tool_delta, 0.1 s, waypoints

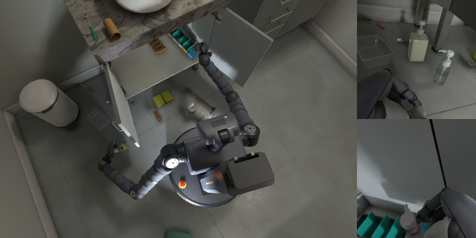R 141 1196 972, -57 58 59, 72 0 69, 10, tips 15 29 124, 16 63 125, 6 45 63, -10 43 56, -22 42 51. L -405 1505 317, 60 71 36, 52 0 -86, 8, tips 15 -30 124, 15 -62 125, 7 -45 63, -10 -42 56, -22 -41 51. Base. Camera 1621, 1 94 33, 100 -1 0

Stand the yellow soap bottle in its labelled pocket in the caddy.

R520544534485500510490t502512497i502487496m500500500r500499500l500500500 L499500500500500500492t501488496i502512496m500500501r500501501l501500500 B500500500
